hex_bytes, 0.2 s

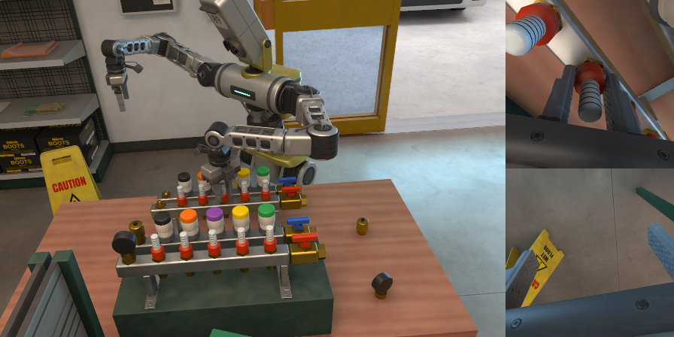R -532 661 1543, 0 100 0, 13 0 -99, 110. L -128 775 1062, 0 100 0, 74 0 67, 29. Base. Camera 1759, -3 54 84, 100 5 0

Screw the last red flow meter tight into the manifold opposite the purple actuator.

8008008008008008000008008008007FC7F6CDCFF3800800800
